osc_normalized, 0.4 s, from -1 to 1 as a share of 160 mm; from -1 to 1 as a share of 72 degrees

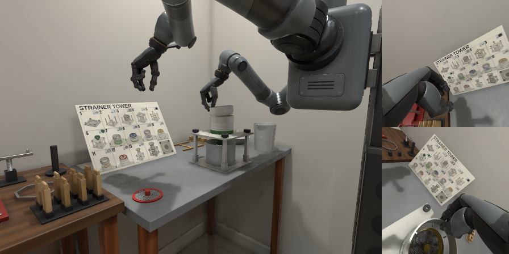R 488 -58 247, -13 -4 -99, 97 18 -14, 0, tips 16 42 123, 24 54 124, 6 53 124, -14 42 56. L 585 227 335, -2 1 -100, -96 -28 1, 23, tips 17 -27 124, 25 -66 125, 6 -67 124, -13 -40 67. Base. Camera -35 775 312, 60 -79 -15, -80 -61 0

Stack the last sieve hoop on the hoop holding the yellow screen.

[-0.012, -0.003, -0.002, 0.013, -0.078, -0.003, 1.00, 0.007, -0.005, 0.005, -0.006, -0.004, -0.002, 0.000, 0.000, 0.000, -0.001, 0.006, 0.000, 0.000, 0.000, 0.000, 0.000, 0.000, 0.000, 0.52, 0.000, 0.000, 0.000, 0.000, 0.000, 0.000, 0.000, 0.000, 0.000, 0.000, 0.000, 0.000, 0.000, 0.000, 0.000]
